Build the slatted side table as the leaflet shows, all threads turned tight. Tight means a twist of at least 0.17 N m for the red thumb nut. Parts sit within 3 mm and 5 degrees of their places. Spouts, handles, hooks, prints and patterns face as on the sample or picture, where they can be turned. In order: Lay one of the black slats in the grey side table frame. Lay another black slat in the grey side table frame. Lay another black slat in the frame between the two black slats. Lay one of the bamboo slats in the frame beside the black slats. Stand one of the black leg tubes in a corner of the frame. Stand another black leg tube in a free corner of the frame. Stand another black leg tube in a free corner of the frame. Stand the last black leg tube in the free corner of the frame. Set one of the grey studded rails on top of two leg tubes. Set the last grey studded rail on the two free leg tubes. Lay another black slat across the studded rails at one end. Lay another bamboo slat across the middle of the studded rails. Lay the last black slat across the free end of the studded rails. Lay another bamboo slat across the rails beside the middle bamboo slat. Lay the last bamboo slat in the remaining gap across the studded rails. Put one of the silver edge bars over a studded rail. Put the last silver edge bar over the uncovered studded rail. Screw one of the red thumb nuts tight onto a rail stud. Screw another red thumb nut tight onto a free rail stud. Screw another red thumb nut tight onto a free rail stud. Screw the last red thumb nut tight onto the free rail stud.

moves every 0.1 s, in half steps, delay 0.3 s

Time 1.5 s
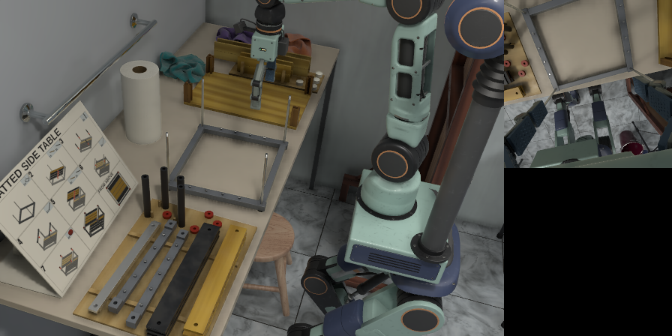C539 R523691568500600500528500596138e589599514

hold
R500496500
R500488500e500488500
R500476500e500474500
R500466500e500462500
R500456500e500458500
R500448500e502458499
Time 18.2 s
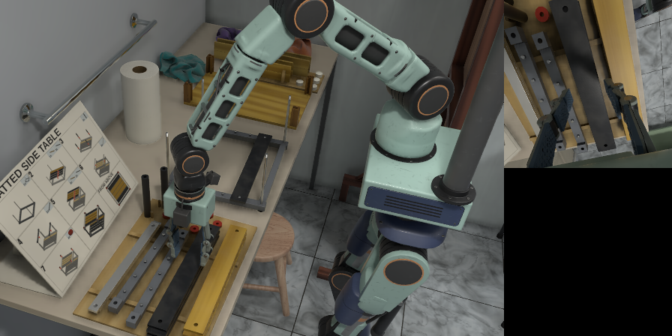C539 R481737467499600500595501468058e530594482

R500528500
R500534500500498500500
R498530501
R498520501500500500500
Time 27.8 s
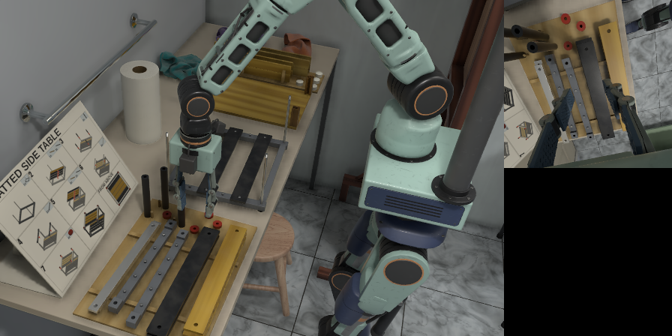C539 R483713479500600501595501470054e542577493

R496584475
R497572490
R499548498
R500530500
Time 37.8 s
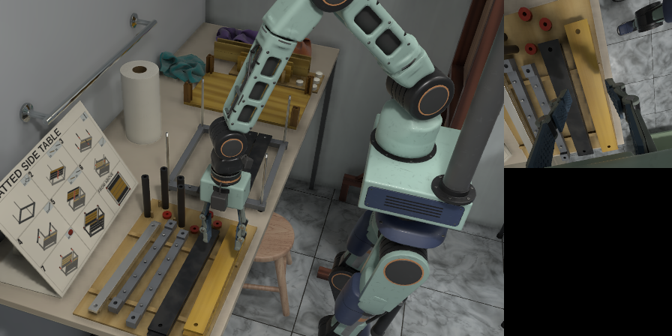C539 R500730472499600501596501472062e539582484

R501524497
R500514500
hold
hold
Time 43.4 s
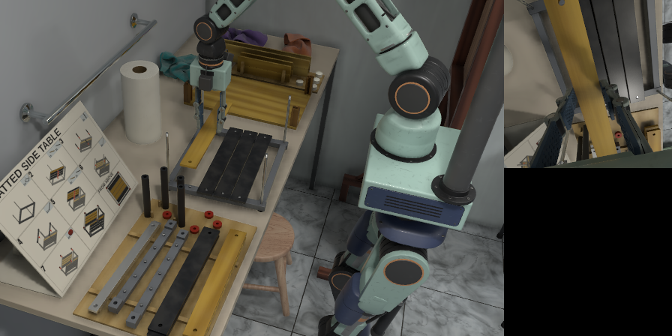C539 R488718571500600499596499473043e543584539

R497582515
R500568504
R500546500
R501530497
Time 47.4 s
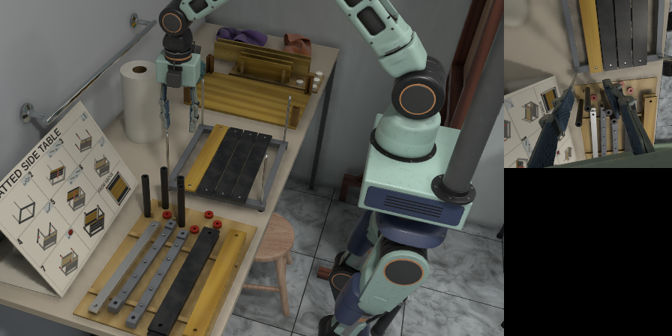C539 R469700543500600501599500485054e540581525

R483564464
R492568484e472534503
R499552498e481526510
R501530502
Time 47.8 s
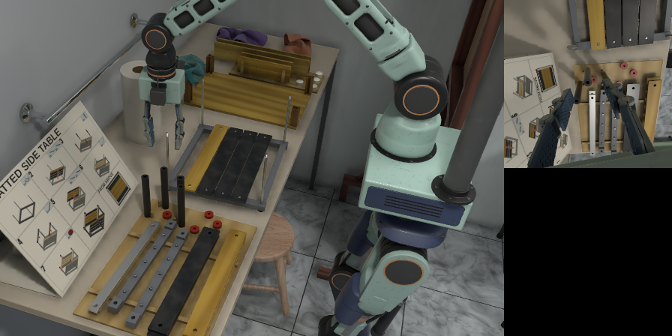C539 R461704527500600500599500489054e535584517

R500514500
hold
hold
hold
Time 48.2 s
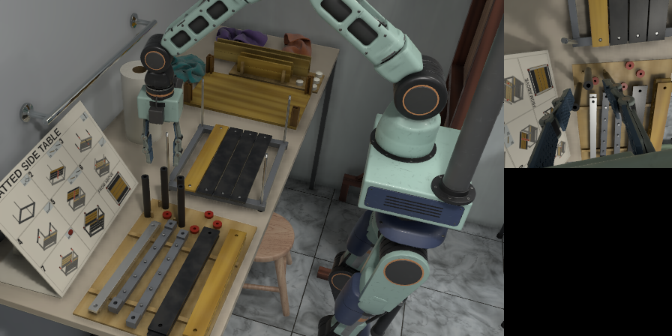C539 R461714526500600500599500489054e530590518

R501506502500500500483
R501514502
R501528502
R500540500
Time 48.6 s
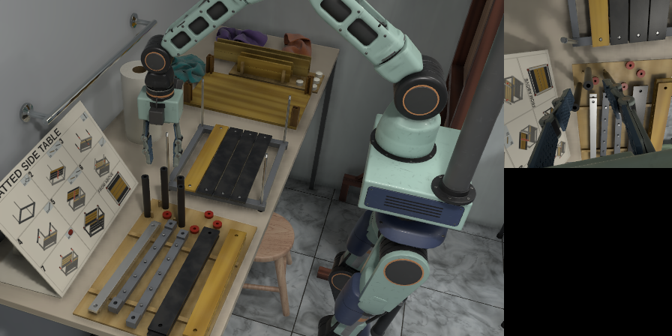C539 R461715526499600500599501489054e530590518

R500540500
R500534500
R500524500
R500516500
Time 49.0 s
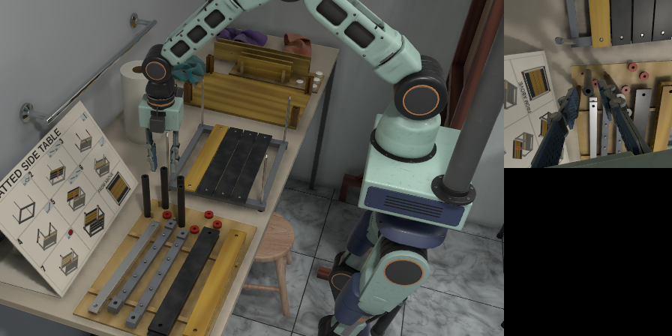C539 R461721526500600500599500489037e528593518

R500508500
hold
hold
R500500500500500500477
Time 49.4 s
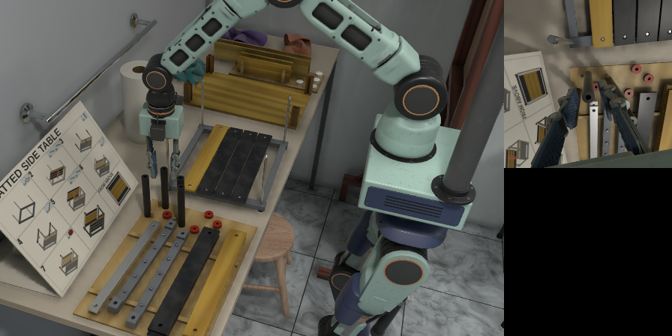C539 R461726527500600500599500489037e526596519

hold
hold
hold
hold
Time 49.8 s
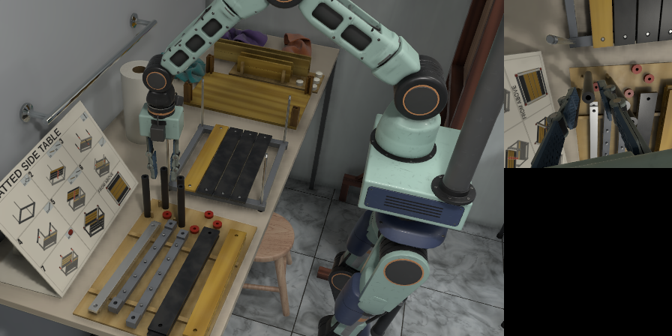C539 R461726527500600500599500489037e526597519

R500500500500500500494
hold
hold
hold
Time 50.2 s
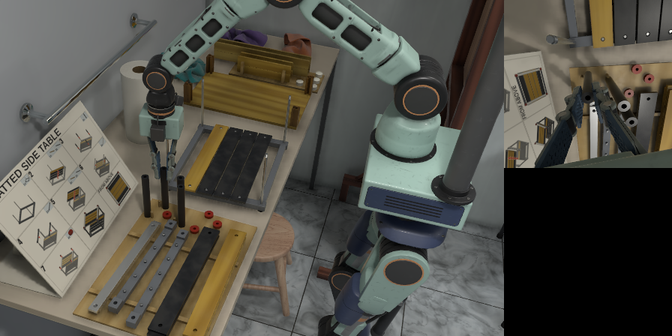C539 R461727527500600500599500489017e526597519

hold
R500490500
R500476500
R500458500
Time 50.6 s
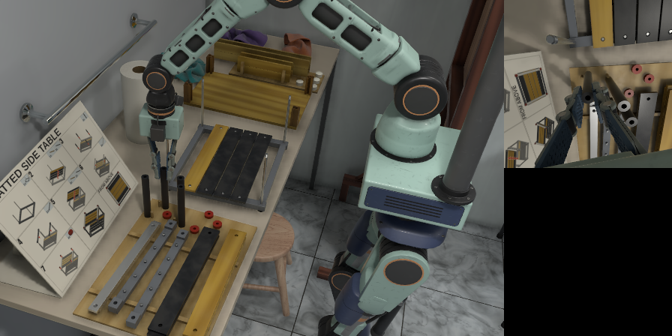C539 R461727527500600500599500489017e526597519

R500446500
R500432500
R500422500
R500412500
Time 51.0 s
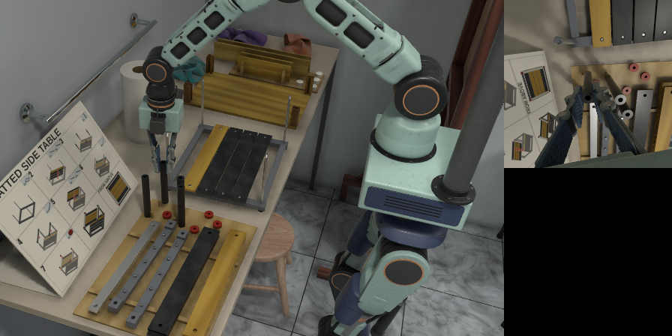C539 R461720527499600500599501489017e528594518

R500402504
R502400512
R506402524
R510410544e535470520
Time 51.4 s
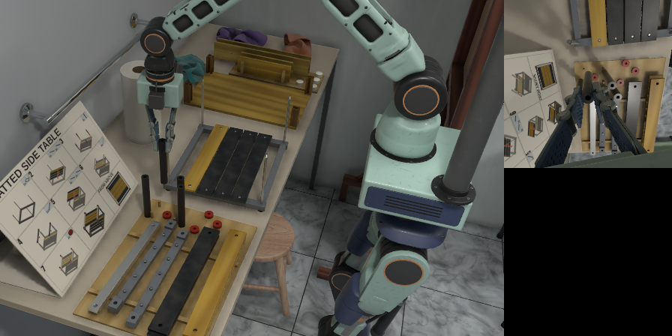C539 R461704527499600500599501489017e534585517

R515422562e533476528
R517442582500500500500
R519462590501500502500
R521476598
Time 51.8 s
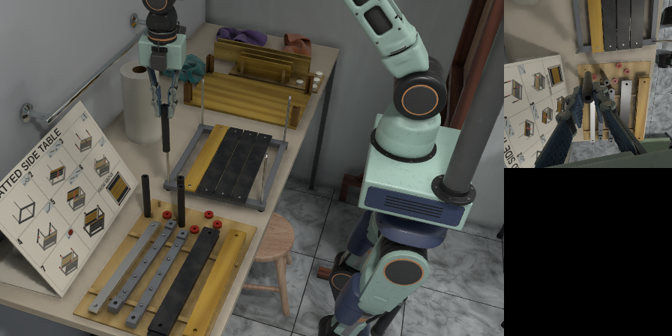C539 R463680534499600500599501489017e542577518

R524488600
R523496603499500503500
R521496602
R523494603
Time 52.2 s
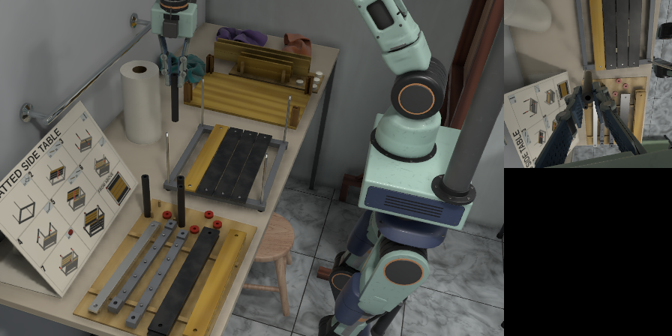C539 R468672554498600500599502489017e547574525

R522496600501500502500
R522496601
R523494603501500502500
R524496600501500502500
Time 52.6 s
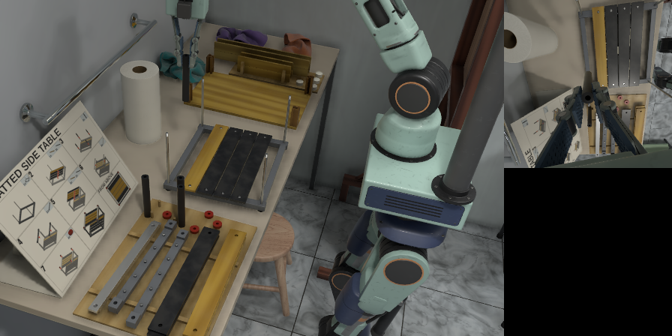C539 R472671574497600500599503489017e549577534

R522496601502500504500
R520498596
R520502589
R514522565
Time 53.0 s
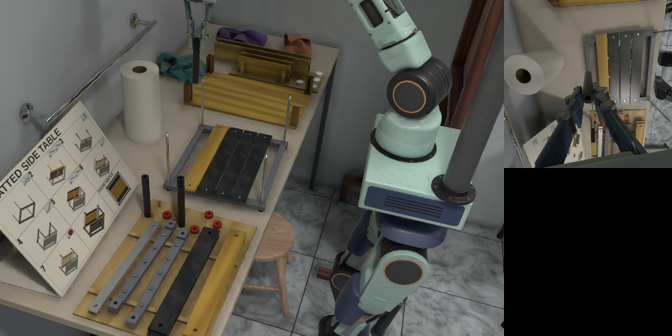C539 R478670599496600500599504489017e549582545

R509538538
R502538517503500501500
R500526504
R500512500
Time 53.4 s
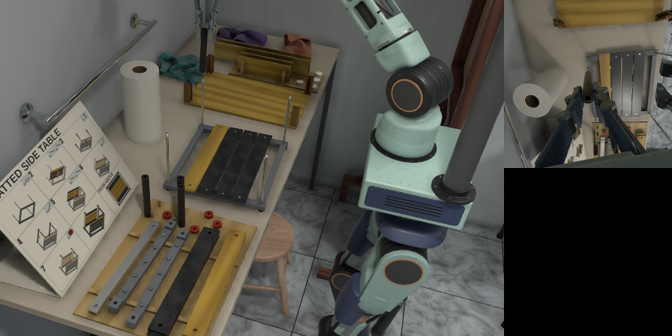C539 R482673616495600500599505489017e548590555

hold
hold
R502504499
R502510499
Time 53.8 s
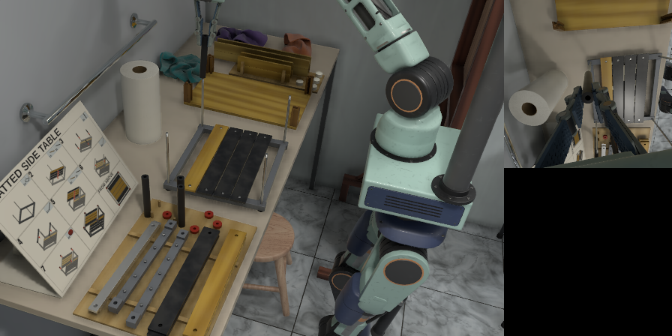C539 R482678618495600501599505489017e548592556

R502510499
R500510500
R500508500
R500508500
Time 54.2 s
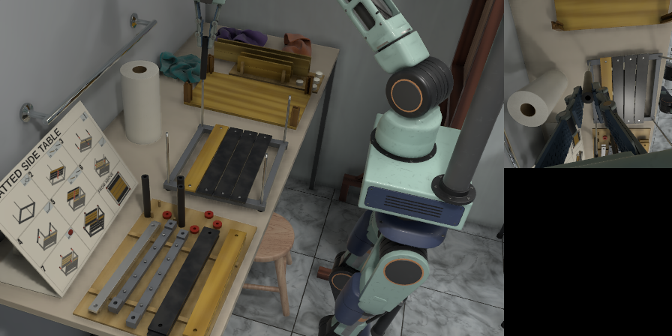C539 R483679617495600501599505489017e548592556

hold
hold
hold
R502506499
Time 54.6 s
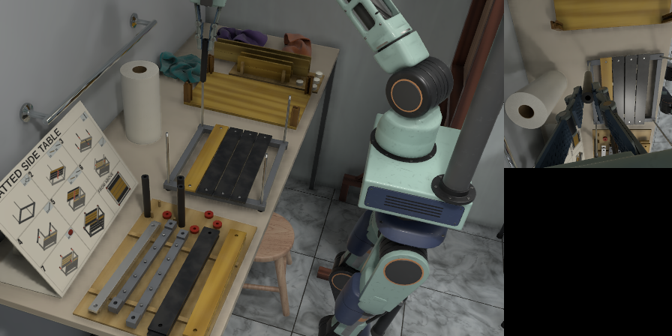C539 R483681617495600501599505489017e548592556

R502512499
R498518501499500498500
R496524500498500496500
R491534500499500494500
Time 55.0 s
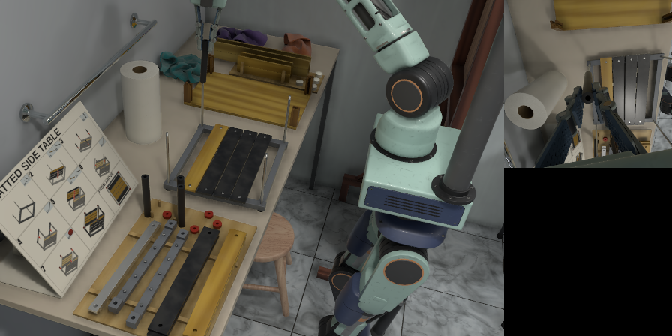C539 R483682617494600501599506489017e548592556

R489540501500500491500
R491558500
R497574499e492530515
R500582500
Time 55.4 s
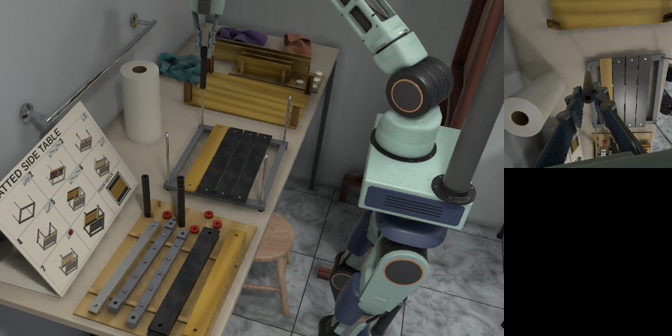C539 R482688618498600500599502489017e545596558

R500586500
R499582498
R500574500
R500556500
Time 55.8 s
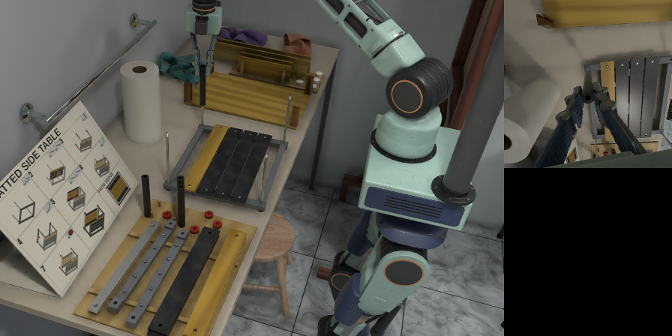C539 R481705618500600500599500489017e542604560

R500538500
R500524500
R500518500
hold
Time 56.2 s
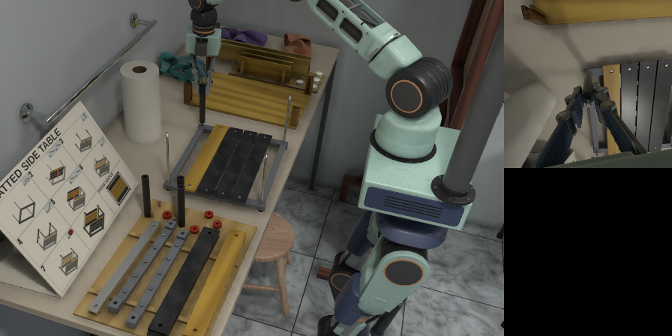C539 R481719618500600500599500489017e540611563

hold
hold
R500502500500500500513
hold
